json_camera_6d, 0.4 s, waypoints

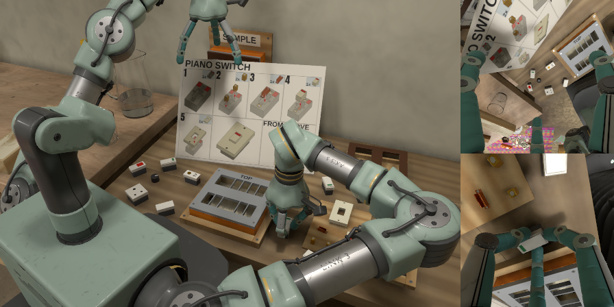R 128 169 894, 4 80 59, -99 13 -11, 21, tips 0 -19 146, 15 9 145, -16 10 146. L -47 -253 964, 4 80 59, 79 34 -51, 142, tips 0 82 147, 71 -41 147, -71 -41 147. Base. Camera 707, -4 -80 -59
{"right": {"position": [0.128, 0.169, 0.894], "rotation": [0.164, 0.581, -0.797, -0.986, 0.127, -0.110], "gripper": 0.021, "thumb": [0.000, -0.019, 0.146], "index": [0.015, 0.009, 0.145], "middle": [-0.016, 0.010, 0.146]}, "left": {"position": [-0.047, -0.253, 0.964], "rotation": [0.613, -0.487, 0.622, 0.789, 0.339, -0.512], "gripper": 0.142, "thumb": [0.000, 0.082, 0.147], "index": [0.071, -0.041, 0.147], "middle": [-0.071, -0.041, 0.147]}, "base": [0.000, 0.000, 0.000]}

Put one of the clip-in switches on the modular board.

{"right": {"position": [0.118, 0.127, 0.877], "rotation": [0.542, 0.491, -0.682, -0.840, 0.355, -0.411], "gripper": 0.006, "thumb": [0.000, -0.006, 0.140], "index": [0.000, 0.001, 0.137], "middle": [0.000, 0.000, 0.137]}, "left": {"position": [-0.047, -0.253, 0.964], "rotation": [0.613, -0.489, 0.621, 0.789, 0.338, -0.513], "gripper": 0.142, "thumb": [0.000, 0.082, 0.147], "index": [0.071, -0.041, 0.147], "middle": [-0.071, -0.041, 0.147]}, "base": [0.000, 0.000, 0.000]}
